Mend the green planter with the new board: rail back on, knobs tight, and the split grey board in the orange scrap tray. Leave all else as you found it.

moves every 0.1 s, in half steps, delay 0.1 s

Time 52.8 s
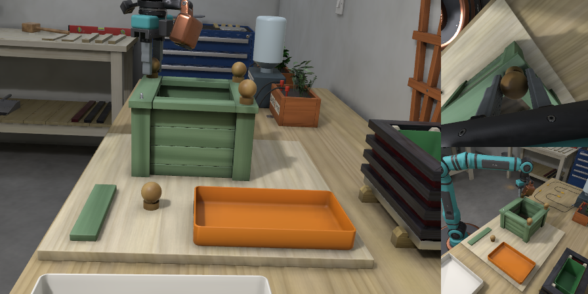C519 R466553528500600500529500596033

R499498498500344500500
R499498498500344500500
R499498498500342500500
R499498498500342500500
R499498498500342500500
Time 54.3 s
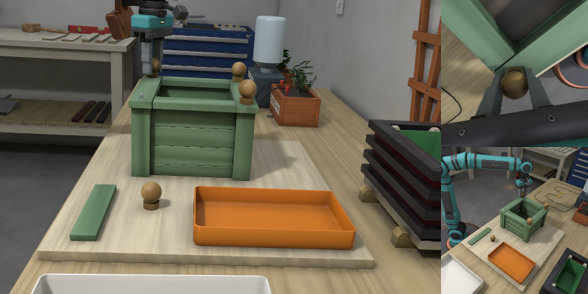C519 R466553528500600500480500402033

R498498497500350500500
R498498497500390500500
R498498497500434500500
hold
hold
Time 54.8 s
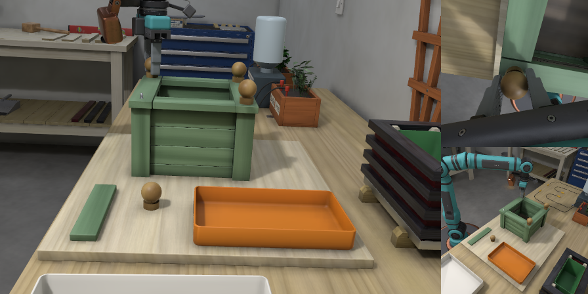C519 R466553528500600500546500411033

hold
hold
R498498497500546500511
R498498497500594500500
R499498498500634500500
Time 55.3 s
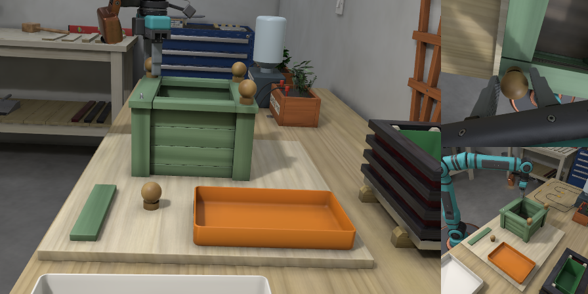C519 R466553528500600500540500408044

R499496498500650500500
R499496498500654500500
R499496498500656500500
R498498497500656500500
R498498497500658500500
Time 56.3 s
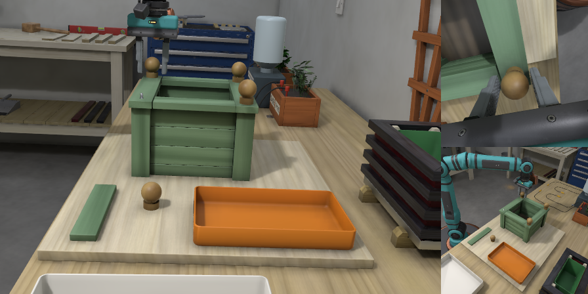C519 R466553528499600500401499515044

R496496498499658498500
R498498497500658500500
R499498498500658500500
R499498498500658500500
R499498498500658500500
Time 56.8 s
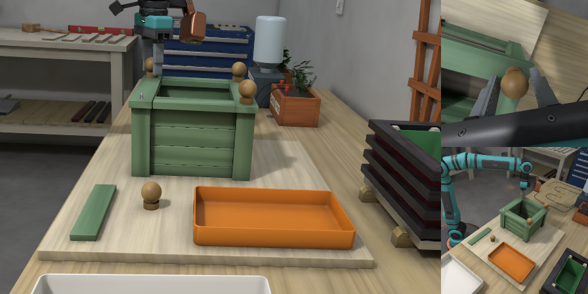C519 R466553528500600500464499593044

R498498497499656498500
R498498497499656498500
R498496497500656500500
R499496498500658500500
R499496498500658500500
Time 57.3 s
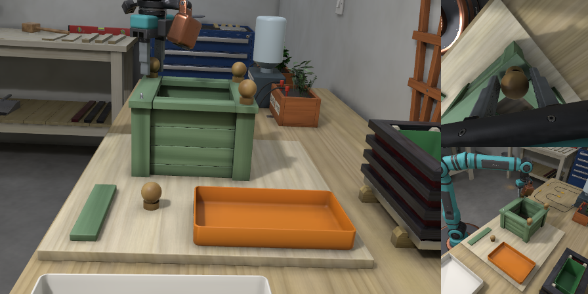C519 R466552528500600500562500578044

R499498498498658501500
R499498498500658500500
R499498498500658500500
R499498498500658500500
R496498498500650500500
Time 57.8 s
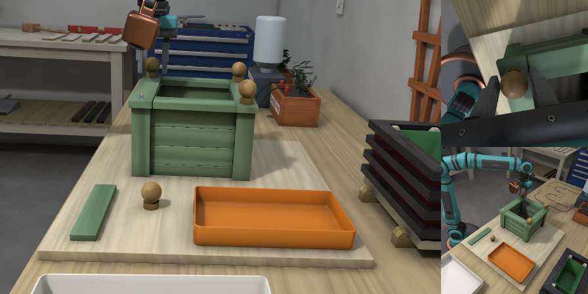C519 R466553528500600500599500485044

R499498498501610502500
R498498497501564502500
R499496498500528500500
R498496497500510500500
hold
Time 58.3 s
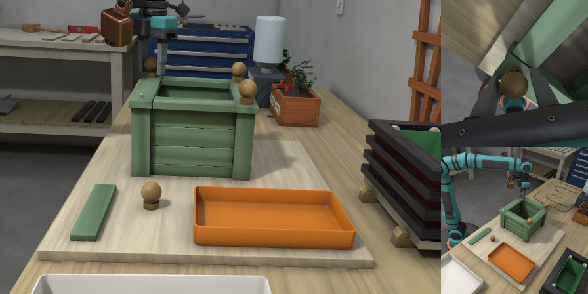C519 R466553528500600500581500441044

hold
R499498498
R499498498500492500460
R499498498500454500460
R499498498500408500460
R498498497500372500500
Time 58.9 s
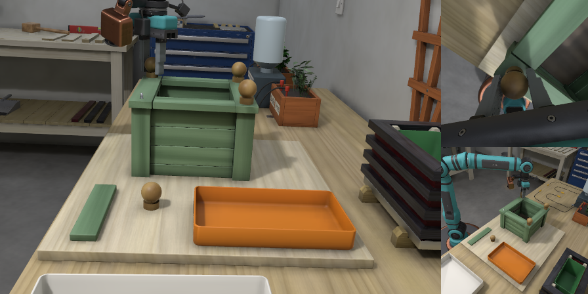C519 R466552528500600500586500449034

R498498497500352500500
R498498497500346500500
R499498498500342500500
R499498498500342500500
R499498498500342500500
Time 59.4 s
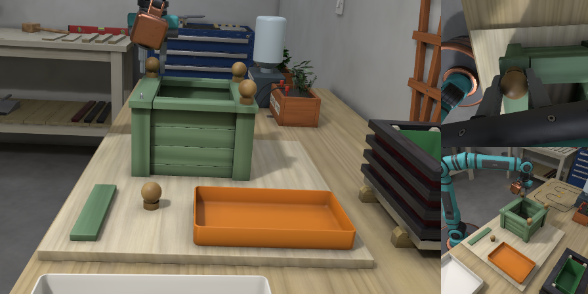C519 R466552528500600500594500533034

R499498498500344500500
R499498498500344500500
R499498498500342500500
R499498498500342500500
R499498498500342500500
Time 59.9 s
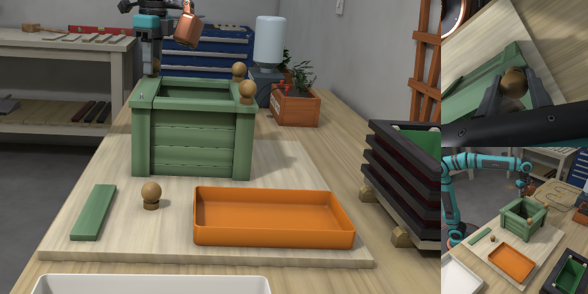C519 R466552528500600500519500598034

R499498498500342500500
R499498498500342500500
R499498498500342500500
R499498498500342500500
R499498498500342500500
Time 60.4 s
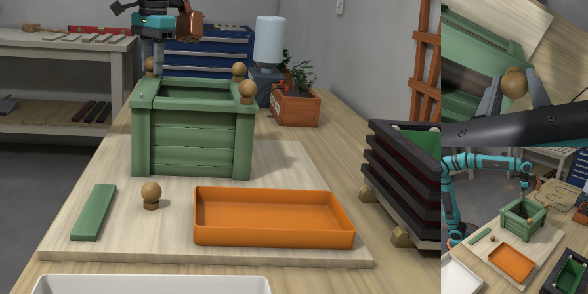C519 R466552528500600500418500557034

R499498498500344500500
R499498498500344500500
R499498498500344500500
R499498498500342500500
R499498498500342500500
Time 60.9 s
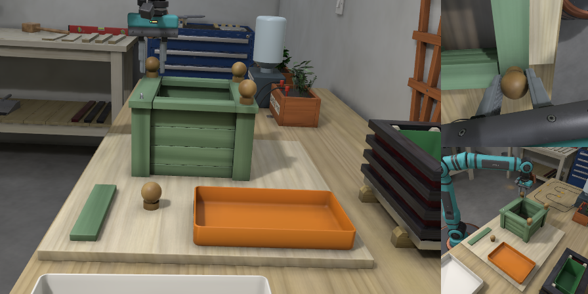C519 R466552528500600500405500468034

R499498498500342500500
R499498498500342500500
R499498498500342500500
R499498498500342500500
R499498498500350500500
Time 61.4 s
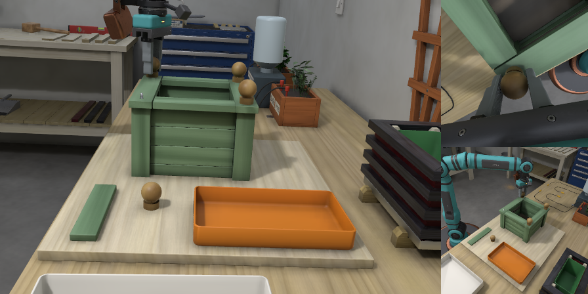C519 R466552528500600500480500402034

R499498498500388500500
hold
hold
hold
hold
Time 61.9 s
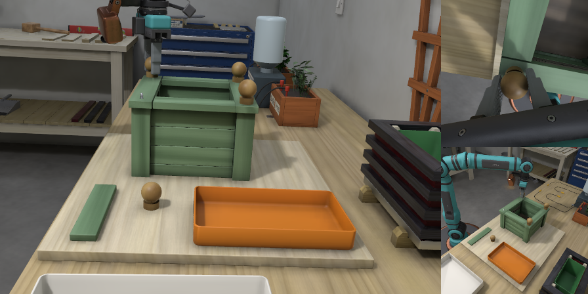C519 R466552528500600500547500412034

hold
R498498497500546500510
R498498497500592500500
R498498497500632500500
R498496497500648500500
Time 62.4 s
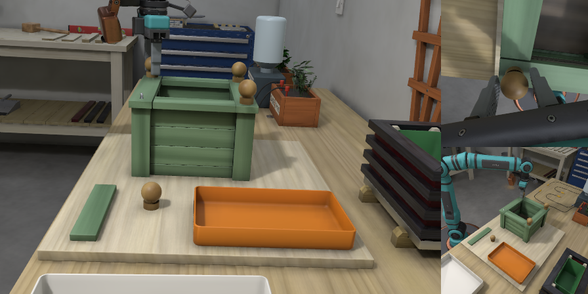C519 R466552528500600500532500405044

R499496498500654500500
R499496498500656500500
R499498498500658500500
R498498497500658500500
R498498497502658499500
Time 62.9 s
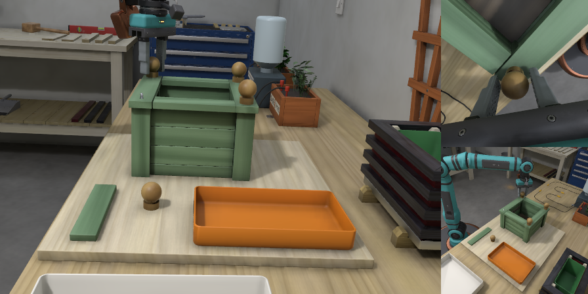C519 R467552528500600500437499422044

R498498497502658499500
R496496498502658499500
R497496500500656500500
R499498498500656500500
R499498498500656500500
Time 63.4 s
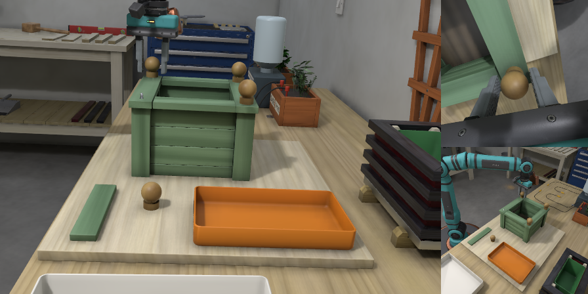C519 R466552528500600500401500515044

R498498497500658500500
R498496497500658500500
R498496497500658500500
R499498498499658498500
R499498498499658498500
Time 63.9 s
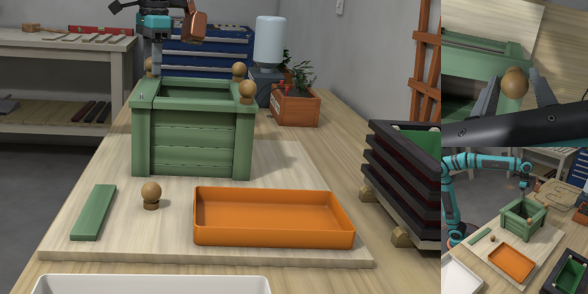C519 R466552528500600501463499593044

R499498498500658500500
R499498498500656500500
R499498498500656500500
R499498498498656501500
R497498500500658500500
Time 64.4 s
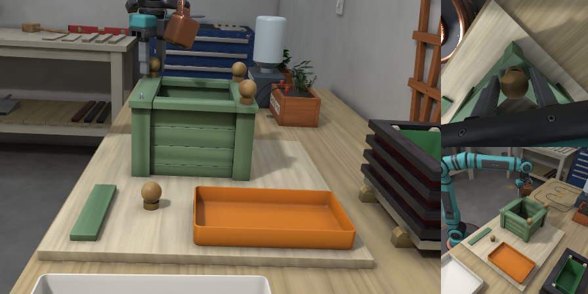C519 R466552528500600500562500578044

R496496498500658500500
R498496497500658500500
R498496497500658500500
R499498498501650502500
R499498498501610502500
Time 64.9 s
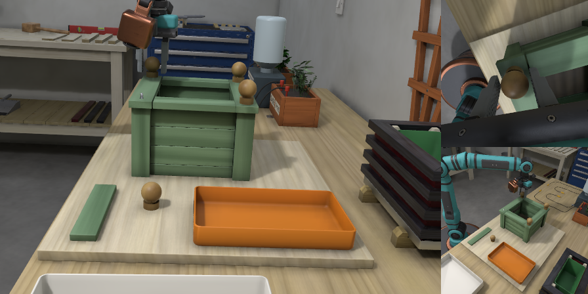C519 R466552528500600500597500475044

R499498498500566500500
hold
R498498497500510500500
hold
hold
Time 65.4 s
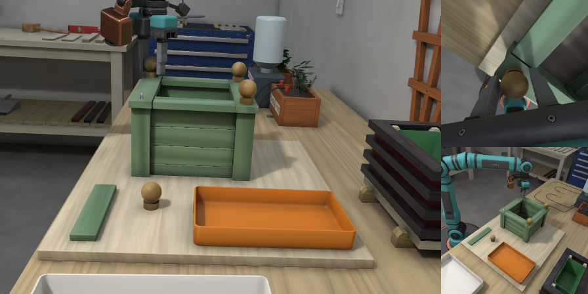C519 R466552528500600500580500441044

R499496498500454500460
R499496498500406500460
R499496498500368500462
R499496498500350500500
R499496498500346500500
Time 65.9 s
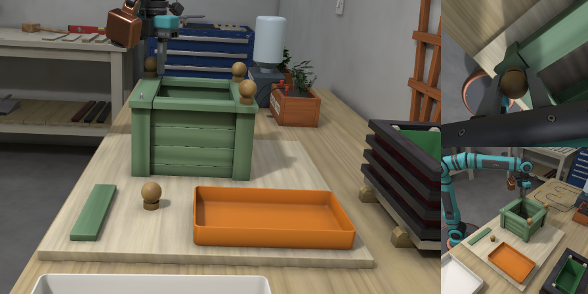C519 R466552528500600500596500472034

R499496498500344500500
R499496498500342500500
R499496498500342500500
R499496498500342500500
R499496498500342500500
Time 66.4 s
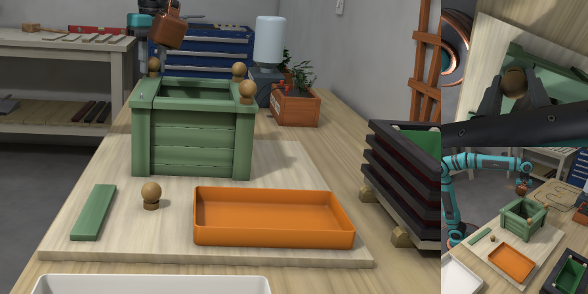C519 R466552528500600500573500568033

R499496498500342500500
R498496497500342500500
R498496497500344500500
R498496497500344500500
R498496497500342500500
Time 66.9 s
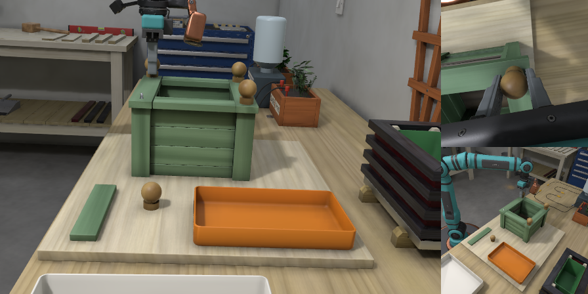C519 R466552528500600500477500597033

R498496497500342500500
R498496497500342500500
R498496497500342500500
R498496497500342500500
R498496497500342500500
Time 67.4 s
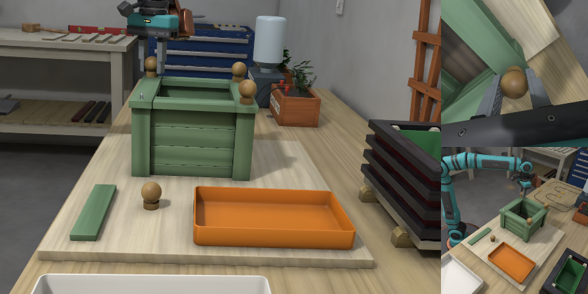C519 R466552528500600500404500530033

R498496497500342500500
R498496497500344500500
R498496497500344500500
R499496498500342500500
R499496498500342500500
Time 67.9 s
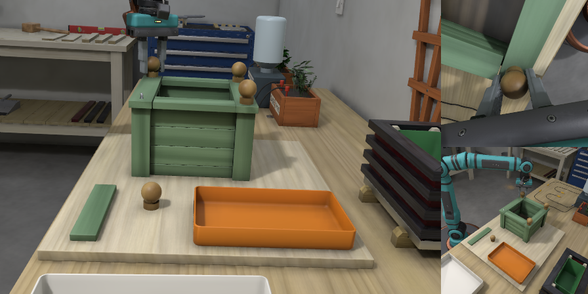C519 R466552528500600500426500432033

R499496498500342500500
R499496498500342500500
R499496498500350500500
R499496498500388500500
hold
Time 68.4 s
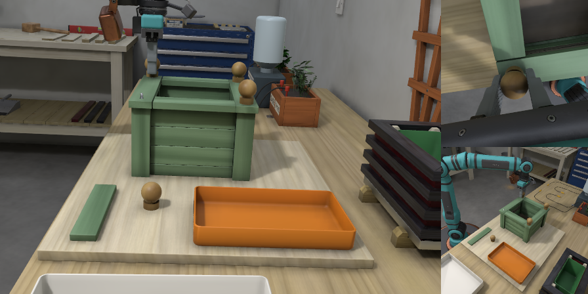C519 R466552528500600500530500405033

hold
hold
hold
hold
R499498498500546500511
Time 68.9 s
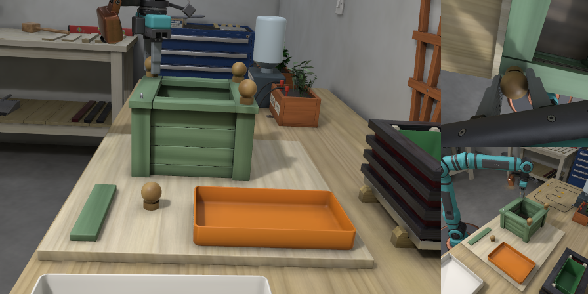C519 R466552528500600500548500412033

R499498498500592500500
R499498498500632500500
R498498497500650500500
R498496497500656500500
R498496497500656500500
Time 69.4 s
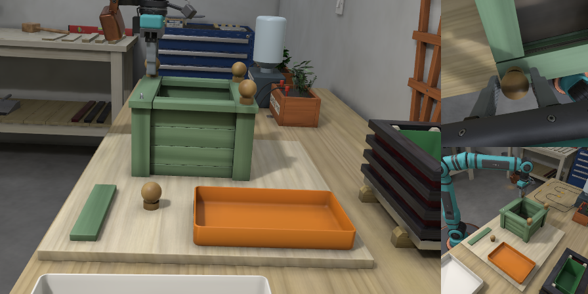C519 R466552528500600500495500400044

R499496498500656500500
R499498498500656500500
R499498498500658500500
R498498497502658499500
R498498497502658499500
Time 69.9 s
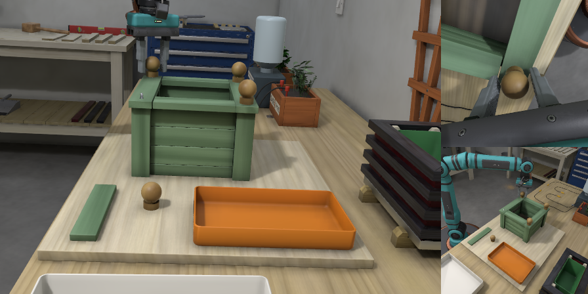C519 R466552528499600500407499464044

R498496497499658498500
R498496497500658500500
R499498498500658500500
R499498498500658500500
R499498498499656498500
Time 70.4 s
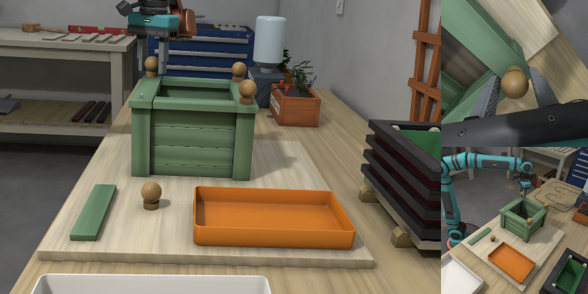C519 R466552528499600500416499554044

R499498498499656498500
R496498498499656498500
R496496498500658500500
R498496497500658500500
R499496498500658500500
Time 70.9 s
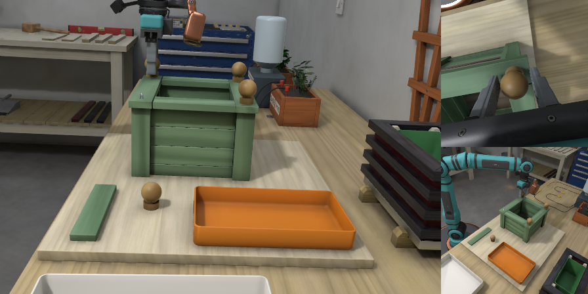C519 R466552528500600500504500600044

R499498498500658500500
R499498498500658500500
R499498498500658500500
R498498497500656500500
R498498497500656500500
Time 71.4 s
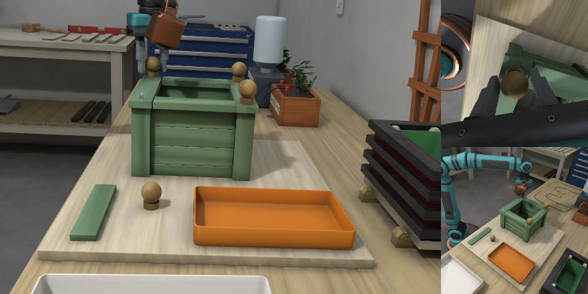C519 R466552528500600500589500546044

R498498497500656500500
R499498498500650500500
R499498498500612500500
hold
hold
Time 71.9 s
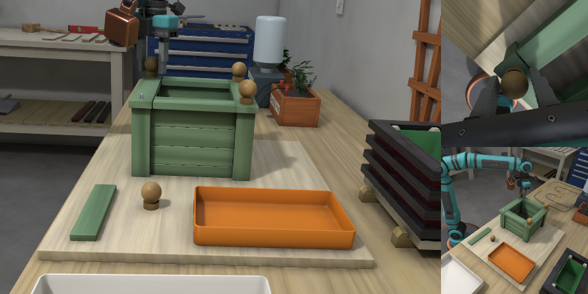C519 R466552528500600500585500447044

R499496498501510502500
hold
hold
hold
R498498497500454500460
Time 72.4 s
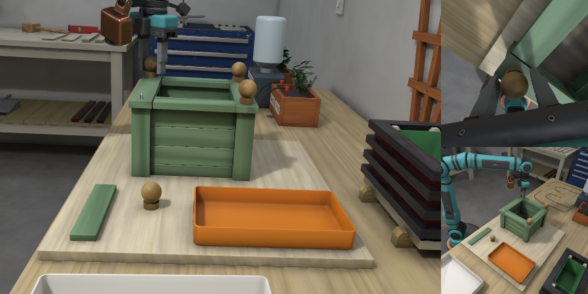C519 R467552528500600500580500440044

R498498497500406500460
R498498497500368500465
R498498497500350500500
R498498497500346500500
R498498497500344500500
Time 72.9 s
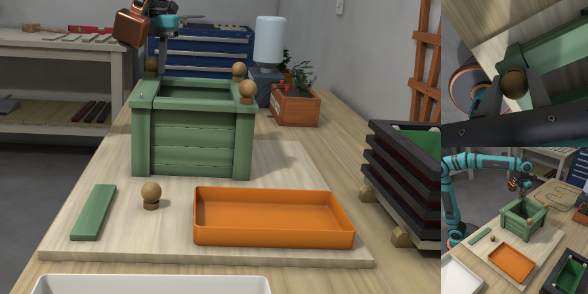C519 R466552528500600500600500492034

R498498497500344500500
R498498497502342499500
R498498497502342499500
R499498498500342500500
R499498498500342500500
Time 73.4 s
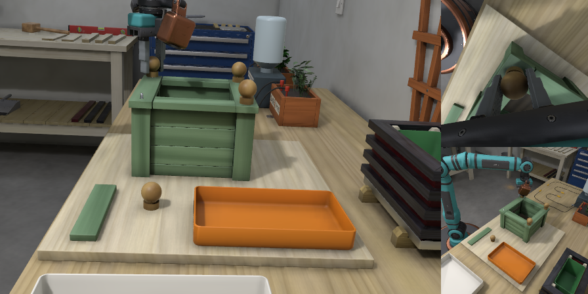C519 R466552528500600500548500587034

R499498498500342500500
R499498498500342500500
R499498498500342500500
R499498498501342502500
R499498498501342502500
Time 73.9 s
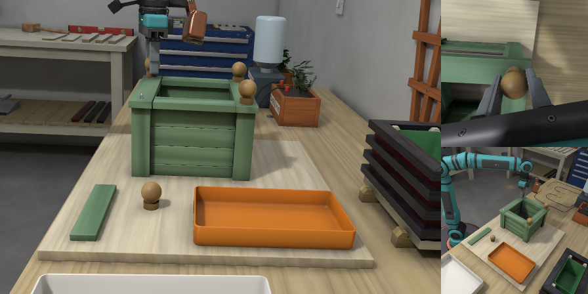C519 R466552528500600500458500591034

R499498498501342502500
R499498498501344502500
R499498498501344502500
R499498498501342502500
R497498500501342502500
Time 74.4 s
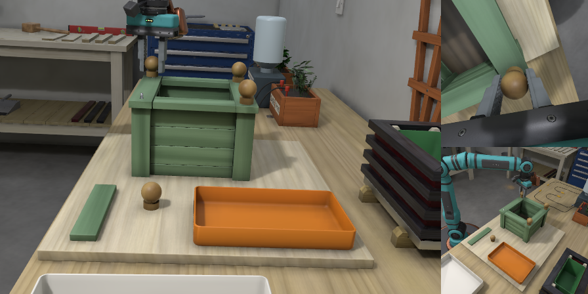C519 R466552528500600500400500499034

R497498500501342502500
R497498500500342500500
R497498500500342500500
R497498500500342500500
R496498498500344500500
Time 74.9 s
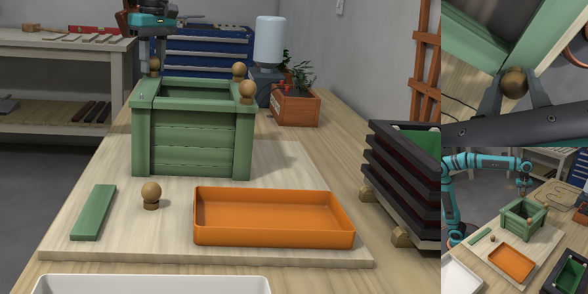C519 R467552528500600500451500413034

R496498498500344500500
R496498498500350500500
R498498497500388500500
hold
hold
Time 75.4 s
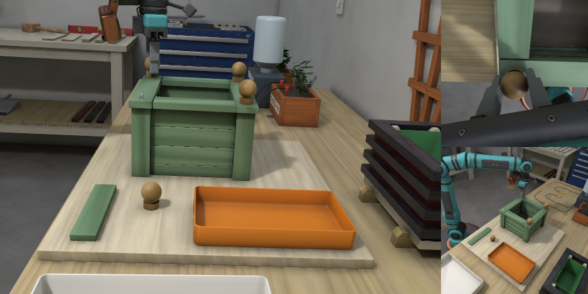C519 R467552528500600500537500407034

R498498497500490500500
hold
hold
hold
R498498497500546500510
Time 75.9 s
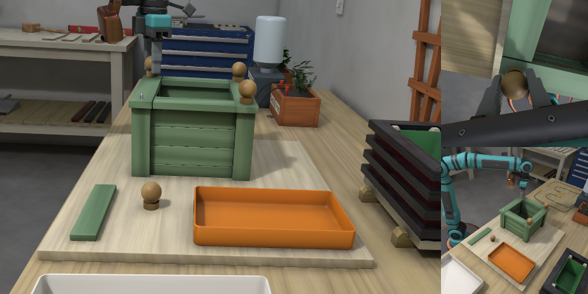C519 R466552528500600500548500412034

R498498497498594501500
R498498497498634501500
R499498498500650500500
R499498498500654500500
R499496498500656500500
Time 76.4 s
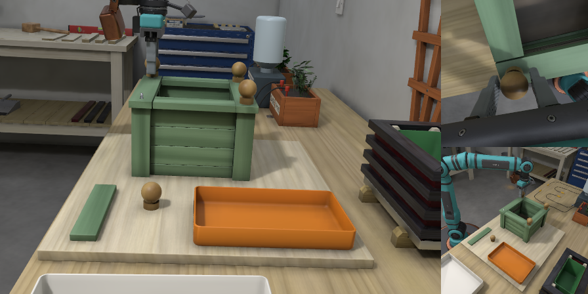C519 R466552528500600500494500400044

R498496497500658500500
R498496497500658500500
R496498498502658499500
R496498498502656499500
R499498498500656500500
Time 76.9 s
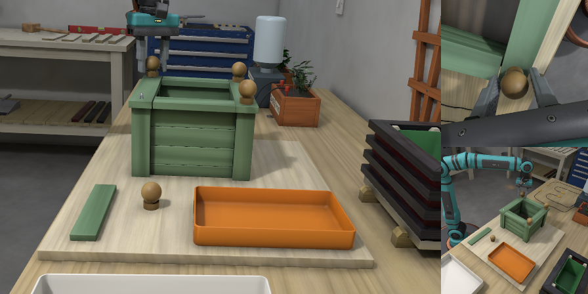C519 R466552528500600500407500464044

R499496498500658500500
R499498498500658500500
R498498497499658498500
R498498497499658498500
R498496497500658500500
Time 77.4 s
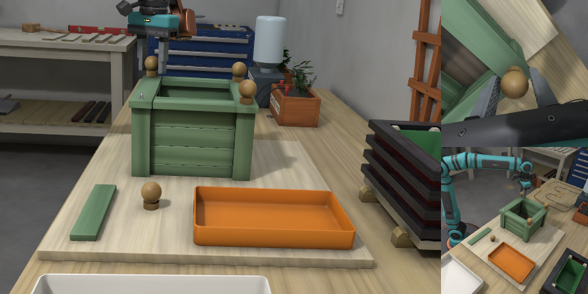C519 R466552528499600500416499554044

R499496498500658500500
R499496498500656500500
R499498498500656500500
R499498498500656500500
R498498497500658500500
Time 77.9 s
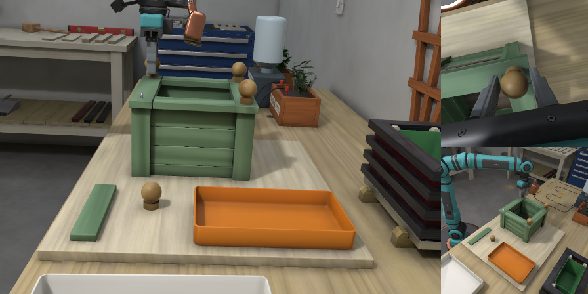C519 R466552528500600500504500600044

R498498497500658500500
R498498497498658501500
R499498498498658501500
R499498498498658501500
R499496498500656500500
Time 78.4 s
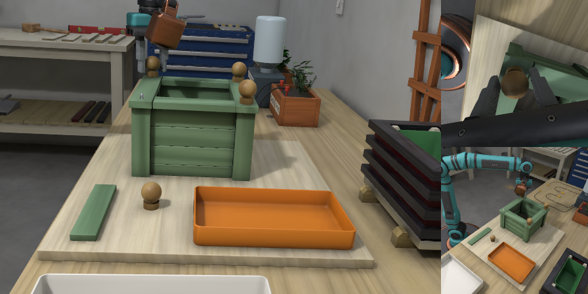C519 R466552527500600500589500546044

R497496500500656500500
R497496500500650500500
R499498498500612500500
hold
R498498497
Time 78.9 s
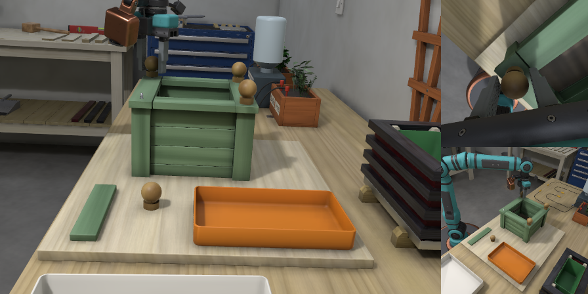C519 R466552528500600500585500447044

hold
hold
hold
R499496498500460500460
R499496498500418500460
